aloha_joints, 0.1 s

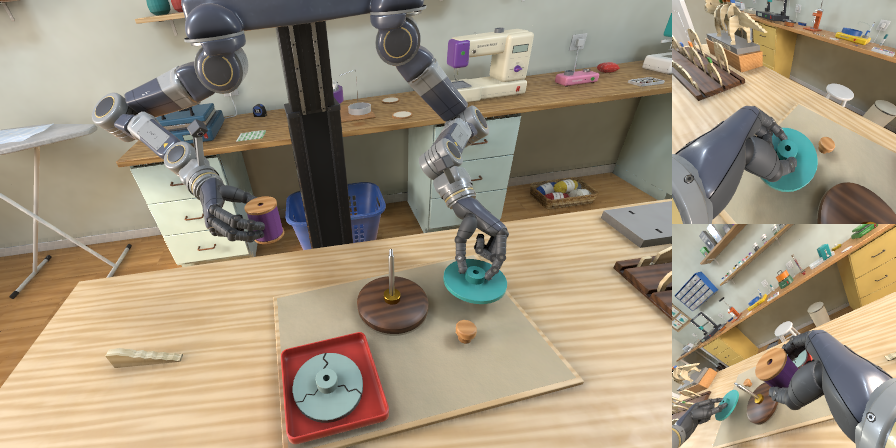R joints 99 71 -120 123 -3 -7 139, 442 -176 211, 37 86 -34, 92 -40 0, 46, tips 15 16 124, 24 77 125, 6 77 125, -10 43 56, -22 41 51. L joints 69 37 -100 103 -6 -58 114, 550 189 77, 53 -44 -72, -64 -77 0, 16, tips 15 -25 124, 15 -69 125, 7 -44 64, -10 -41 57, -22 -41 52. Torso joints 593. Base. Camera 979 -119 542, -82 11 -57, 20 97 -11
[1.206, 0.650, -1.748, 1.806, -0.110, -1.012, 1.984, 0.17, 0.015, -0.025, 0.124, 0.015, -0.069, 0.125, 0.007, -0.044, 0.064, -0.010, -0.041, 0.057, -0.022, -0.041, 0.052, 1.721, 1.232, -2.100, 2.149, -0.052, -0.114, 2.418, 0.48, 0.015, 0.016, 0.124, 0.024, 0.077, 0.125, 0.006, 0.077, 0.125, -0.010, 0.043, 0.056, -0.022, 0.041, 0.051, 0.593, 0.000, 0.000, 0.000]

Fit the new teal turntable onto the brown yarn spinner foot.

[1.135, 0.741, -1.665, 1.901, 0.034, -1.093, 1.917, 0.02, 0.016, -0.036, 0.121, 0.016, -0.058, 0.123, 0.007, -0.045, 0.062, -0.010, -0.042, 0.056, -0.022, -0.042, 0.051, 1.720, 1.236, -2.097, 2.151, -0.050, -0.115, 2.420, 0.32, 0.018, 0.060, 0.108, 0.022, 0.054, 0.120, 0.006, 0.055, 0.118, -0.011, 0.043, 0.055, -0.021, 0.041, 0.051, 0.592, 0.000, 0.000, 0.000]
